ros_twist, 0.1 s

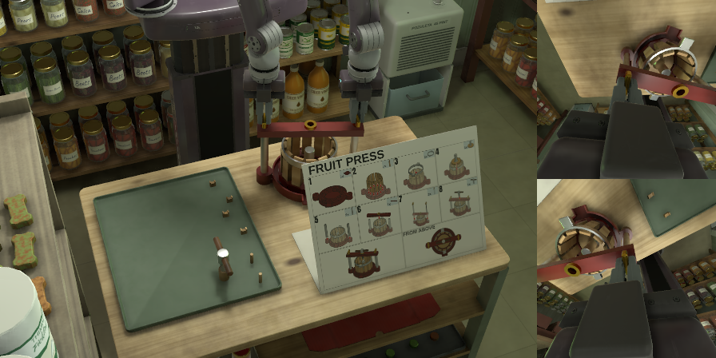R 384 -1 1088, 0 0 -100, -36 -93 0, 9. L 453 212 1087, -1 0 -100, -24 -97 0, 9. Base. Camera 1646 -447 2173, -68 25 -69, 34 94 1

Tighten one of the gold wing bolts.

right_twist: {linear: {x: 0.001, y: 0.000, z: 0.000}, angular: {x: 0.00, y: 0.05, z: -1.66}}
right_gripper: {position: 0.000}
left_twist: {linear: {x: 0.002, y: -0.006, z: 0.000}, angular: {x: 0.02, y: 0.00, z: -2.11}}
left_gripper: {position: 0.000}
cmd_vel: {linear: {x: 0.000, y: 0.000}, angular: {z: 0.00}}
